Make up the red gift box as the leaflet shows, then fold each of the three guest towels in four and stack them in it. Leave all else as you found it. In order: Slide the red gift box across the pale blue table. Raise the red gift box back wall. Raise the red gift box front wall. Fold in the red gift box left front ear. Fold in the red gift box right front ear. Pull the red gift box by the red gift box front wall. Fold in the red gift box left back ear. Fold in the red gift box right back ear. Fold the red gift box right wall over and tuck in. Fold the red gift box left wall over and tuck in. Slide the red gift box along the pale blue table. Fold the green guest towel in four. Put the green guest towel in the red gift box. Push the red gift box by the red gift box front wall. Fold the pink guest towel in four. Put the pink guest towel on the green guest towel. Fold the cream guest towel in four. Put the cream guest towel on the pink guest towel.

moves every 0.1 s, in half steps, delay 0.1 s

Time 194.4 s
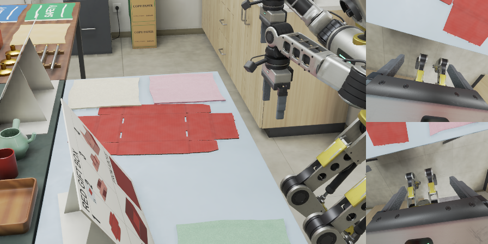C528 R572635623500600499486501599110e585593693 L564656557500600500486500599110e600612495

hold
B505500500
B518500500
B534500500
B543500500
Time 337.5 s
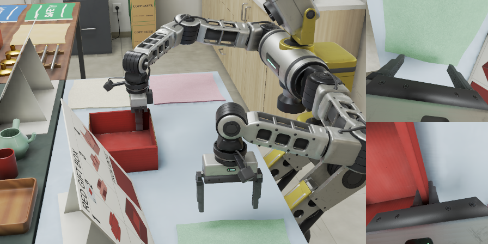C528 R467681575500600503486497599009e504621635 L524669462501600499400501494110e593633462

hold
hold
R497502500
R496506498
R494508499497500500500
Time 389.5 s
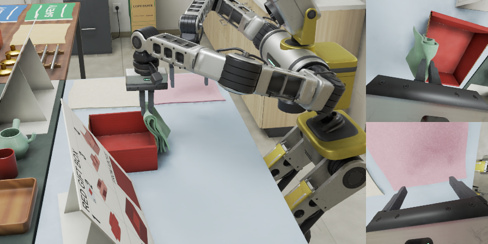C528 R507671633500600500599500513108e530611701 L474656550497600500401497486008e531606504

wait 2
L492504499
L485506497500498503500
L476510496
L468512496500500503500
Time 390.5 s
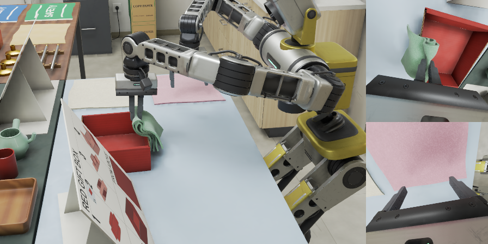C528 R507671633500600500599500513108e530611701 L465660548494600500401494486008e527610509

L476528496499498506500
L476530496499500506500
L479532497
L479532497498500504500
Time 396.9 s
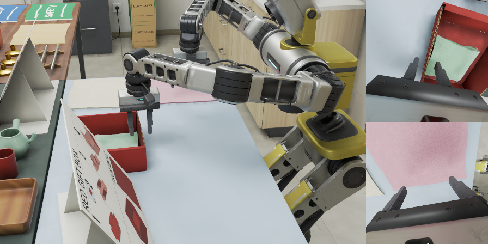C528 R507671633500600500599500513108e530611701 L470671550500600500401500483040e528614506

L538500505
L549500506e520484473
L553500508
L555500509
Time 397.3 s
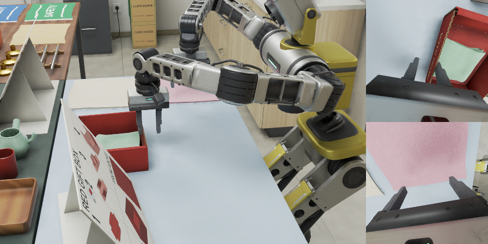C528 R507671633500600500599500513108e530611701 L479671551499600500401499483040e531611500

L553500508502502499500
L555500507
L556500508
L555500509
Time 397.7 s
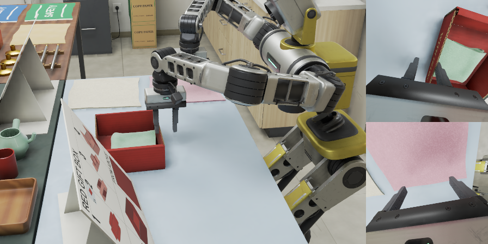C528 R507671633500600500599500513108e530611701 L490671552499600500401500484041e536610495

L553500508
L553500508
L553500508e517488489
L553500508
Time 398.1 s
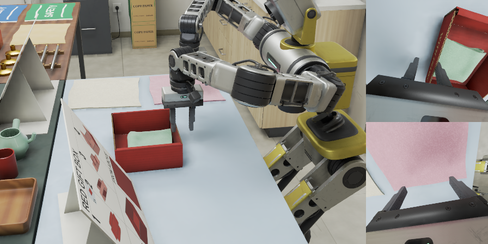C528 R507671633500600500599500513108e530611701 L502671554499600501401499484041e539608492

L555500507
L556500508500502500500
L555500509
L550500508
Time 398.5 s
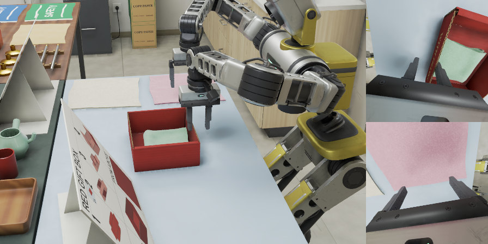C528 R507671633500600500599500513108e530611701 L514671556499600500401499485040e542607489

L542500507
L532500504
L517500502
hold
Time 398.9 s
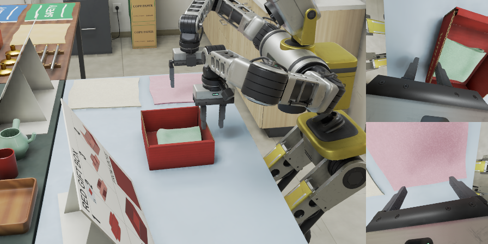C528 R507671633500600500599500513108e530611701 L523671557499600500401499485040e543606488

hold
R498504501 L496492501
R498510501 L493482501
R500516500 L496472501
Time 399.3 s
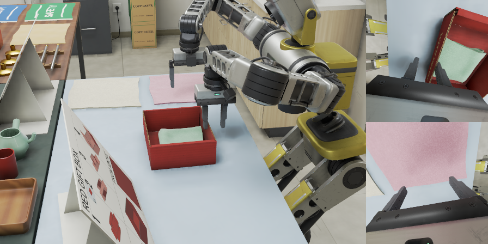C528 R506672633500600500599500513108e530612701 L522670557499600500401500485040e544605489

R502520499 L498464501e508480504
R500520500500502500500 L501464502e509478505
R500520500 L507470502499500498496
R500522500 L521484506
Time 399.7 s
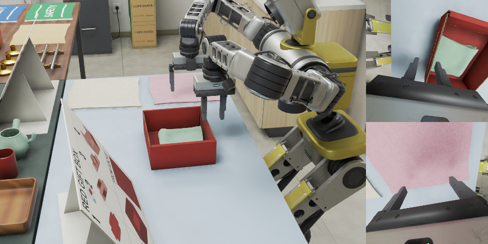C528 R507677633500600500599500512108e529613701 L522662558500600500401500485040e545601489

R500522500 L532496510500500500493
R499520498 L539504512
R499520498 L537504511
R500516500502502499500 L530504509
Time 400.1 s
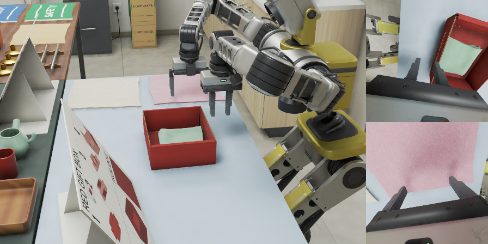C528 R506681633500600500599500512108e528615701 L530662560500600500401500485033e546600490

R500512500 L521502506
L511500504
L504500502
hold
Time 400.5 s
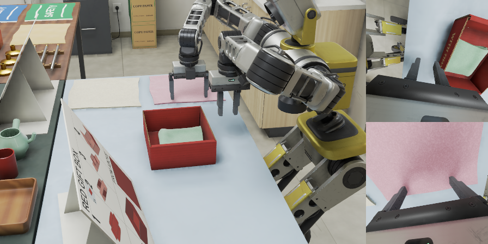C528 R506683633501600500599499511108e528615700 L533662561500600500401500485033e546599490

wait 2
R500502500
R500504500
R500506500
R500506500
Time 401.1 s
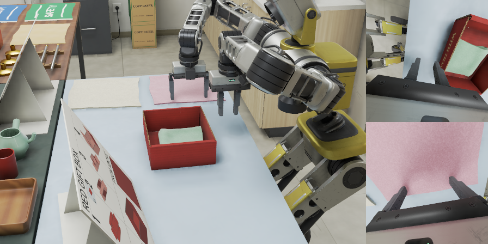C528 R506683633500600500599499511108e528615700 L533662561500600500401500485033e546599490

R500506500
hold
R501504502
R500504500
R500504490500500500500
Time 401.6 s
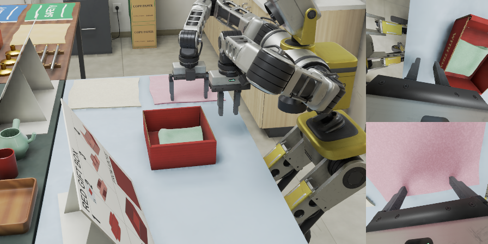C528 R506684633500600500599500511108e528616700 L533662561500600500401500485033e546599490

R498504478
R496504467500498500500
R494504455
R495504450
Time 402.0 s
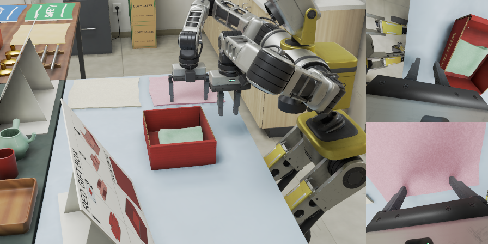C528 R506684628500600500599500512108e522614695 L533662561500600500401500485033e546599490

R495504450500498500500
R495506450
R495506450
R495504450499498498500
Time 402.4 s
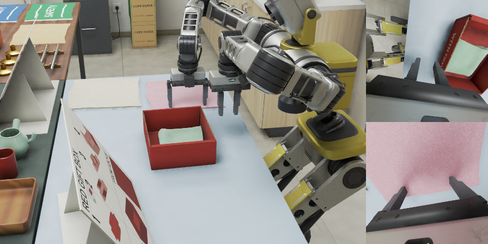C528 R504684617500600501599500513108e515612685 L533662561500600500401500485033e546599490

R495506450
R495506450
R496506451
R495506460500498500500
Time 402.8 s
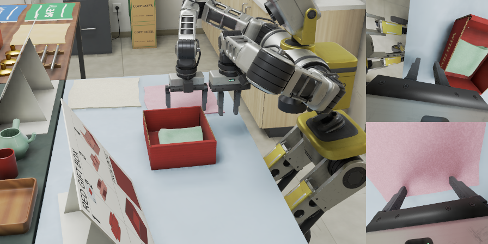C528 R503684607500600500599500514108e511612675 L533662561500600500401500485033e546599490

R497504471
R500506484
hold
R500504497
